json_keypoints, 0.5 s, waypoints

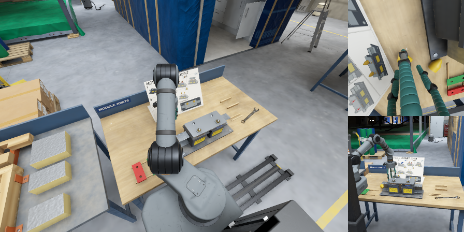R 578 -144 870, 0 0 -100, -91 -40 0, 68. Base. Camera 9 131 1637, 58 -31 -76, -47 -88 0
{"arm": {"points": [577.6, -143.4, 990.2, 617.7, -126.2, 870.1, 537.5, -161.7, 870.3]}, "base": [0.0, 0.0, 0.000]}

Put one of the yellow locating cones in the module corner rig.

{"arm": {"points": [573.6, -141.9, 944.9, 614.6, -123.5, 825.3, 535.4, -161.1, 824.5]}, "base": [0.0, -0.2, 0.000]}
